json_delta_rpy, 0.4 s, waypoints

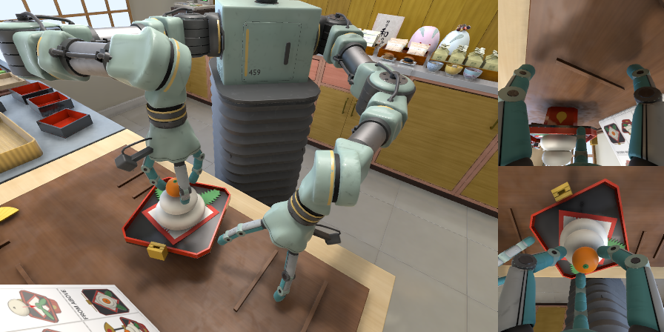R 448 -275 163, 1 0 -100, -98 -22 -1, 52, tips 0 -34 147, 31 19 147, -29 16 146. L 565 -127 60, -11 -36 -93, 97 17 -18, 142, tips 0 82 147, 71 -41 147, -74 -43 145. Base. Camera 825 -236 515, -75 20 -63, 22 97 5

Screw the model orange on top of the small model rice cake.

{"right": {"position": {"x": -0.9, "y": -5.8, "z": 3.3}, "rotation": {"roll": 0.1, "pitch": 0.1, "yaw": -22.1}, "grip": 0.38, "thumb": {"thumb_x": 0.0, "thumb_y": -0.7, "thumb_z": -0.4}, "index": {"index_x": 0.2, "index_y": -2.1, "index_z": -0.1}, "middle": {"middle_x": -0.7, "middle_y": 1.2, "middle_z": 0.0}}, "left": {"position": {"x": -0.3, "y": -0.2, "z": -0.2}, "rotation": {"roll": 0.0, "pitch": 0.1, "yaw": 0.0}, "thumb": {"thumb_x": 0.0, "thumb_y": -0.1, "thumb_z": 0.0}, "middle": {"middle_x": 3.1, "middle_y": 1.2, "middle_z": 1.4}}, "base": {"forward": 0.1, "left": 0.1, "turn_left": 0.0}}
